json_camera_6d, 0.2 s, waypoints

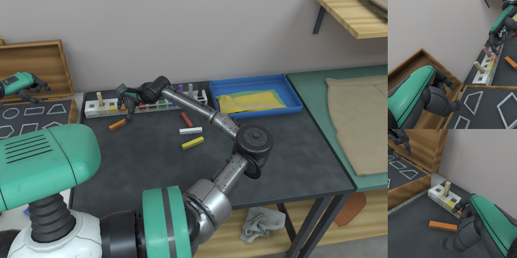R -246 -54 1072, -41 72 56, -45 -70 56, 41, tips 15 9 124, 15 85 125, 6 44 74, -10 40 66, -22 39 59. L -503 -111 1034, 29 35 89, -56 82 -15, 12, tips 15 -28 125, 16 -67 126, 6 -43 74, -10 -40 66, -22 -39 59. Base. Camera 1593, 1 -70 -72
{"right": {"position": [-0.246, -0.054, 1.072], "rotation": [-0.791, 0.024, -0.611, -0.450, -0.699, 0.556], "gripper": 0.041, "thumb": [0.015, 0.009, 0.124], "index": [0.015, 0.085, 0.125], "middle": [0.006, 0.044, 0.074], "ring": [-0.010, 0.040, 0.066], "little": [-0.022, 0.039, 0.059]}, "left": {"position": [-0.503, -0.111, 1.034], "rotation": [0.780, 0.453, -0.432, -0.556, 0.818, -0.145], "gripper": 0.012, "thumb": [0.015, -0.028, 0.125], "index": [0.016, -0.067, 0.126], "middle": [0.006, -0.043, 0.074], "ring": [-0.010, -0.040, 0.066], "little": [-0.022, -0.039, 0.059]}, "base": [0.000, 0.000, 0.000]}

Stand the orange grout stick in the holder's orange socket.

{"right": {"position": [-0.242, -0.048, 1.077], "rotation": [-0.804, -0.069, -0.590, -0.385, -0.695, 0.607], "gripper": 0.041, "thumb": [0.015, 0.009, 0.124], "index": [0.015, 0.085, 0.125], "middle": [0.006, 0.044, 0.074], "ring": [-0.010, 0.040, 0.066], "little": [-0.021, 0.039, 0.059]}, "left": {"position": [-0.502, -0.111, 1.033], "rotation": [0.775, 0.465, -0.427, -0.565, 0.814, -0.139], "gripper": 0.013, "thumb": [0.015, -0.027, 0.125], "index": [0.016, -0.067, 0.126], "middle": [0.006, -0.043, 0.074], "ring": [-0.010, -0.040, 0.065], "little": [-0.021, -0.039, 0.059]}, "base": [0.000, 0.000, 0.000]}
